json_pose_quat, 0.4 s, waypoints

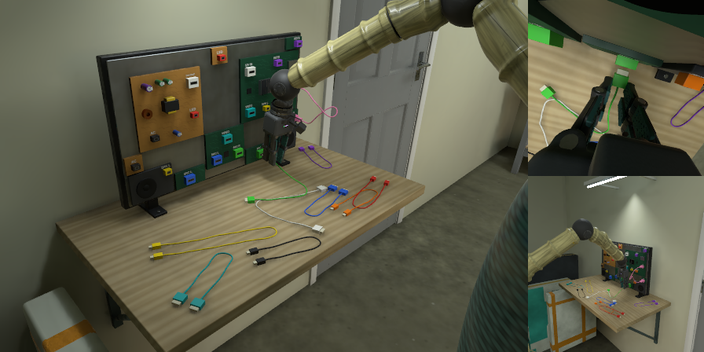R 913 -140 80, 18 1 -98, 11 -99 0, 22. Camera 14 575 589, 71 -54 -45, -60 -80 1
{"arm": {"position": [0.913, -0.140, 0.080], "rotation": [0.002, -0.995, -0.053, -0.089], "gripper": 0.022}}

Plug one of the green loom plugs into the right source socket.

{"arm": {"position": [0.922, -0.138, 0.080], "rotation": [0.002, -0.995, -0.053, -0.090], "gripper": 0.000}}
